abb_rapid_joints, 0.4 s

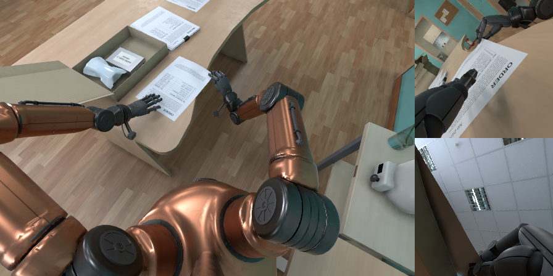R joints 29 88 4 68 -55 -92 -2, 641 -196 755, 93 34 -17, 15 6 99, 0, tips 13 37 105, 17 45 106, 4 42 106, -11 38 102. L joints 31 53 25 111 -57 -10 -17, 507 101 748, 15 -16 -98, -63 74 -21, 25, tips 47 -87 62, 23 -120 82, 4 -128 86, -15 -121 82. Torso joints 32. Camera 40 -16 1401, 43 -12 -90, -26 -97 0
T_ROB_R: MoveAbsJ [29.3,88.2,4.1,68.0,-54.8,-92.4,-2.3], vmax, fine, tool0;
T_ROB_R: g_MoveTo 0.0;
T_ROB_R: Set_thumb [12.6,37.1,105.3];
T_ROB_R: Set_index [16.9,45.2,106.3];
T_ROB_R: Set_middle [3.7,42.2,105.7];
T_ROB_R: Set_ring [-10.6,38.4,102.0];
T_ROB_L: MoveAbsJ [31.3,53.4,24.8,111.2,-56.8,-9.7,-17.4], vmax, fine, tool0;
T_ROB_L: g_MoveTo 24.6;
T_ROB_L: Set_thumb [46.7,-87.2,62.3];
T_ROB_L: Set_index [22.8,-120.2,81.8];
T_ROB_L: Set_middle [3.6,-128.4,86.2];
T_ROB_L: Set_ring [-15.0,-121.4,82.1];
Set_torso [32.4];

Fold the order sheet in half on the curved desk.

T_ROB_R: g_MoveTo 0.2;
T_ROB_R: Set_thumb [14.2,52.9,99.9];
T_ROB_R: Set_index [16.4,34.2,102.1];
T_ROB_R: Set_middle [3.6,37.9,103.5];
T_ROB_R: Set_ring [-10.5,38.1,101.7];
T_ROB_L: MoveAbsJ [32.1,53.4,25.4,111.4,-57.4,-9.2,-17.2], vmax, fine, tool0;
T_ROB_L: g_MoveTo 24.7;
T_ROB_L: Set_index [22.8,-119.7,82.4];
T_ROB_L: Set_middle [4.2,-127.7,86.7];
T_ROB_L: Set_ring [-14.9,-121.4,82.0];
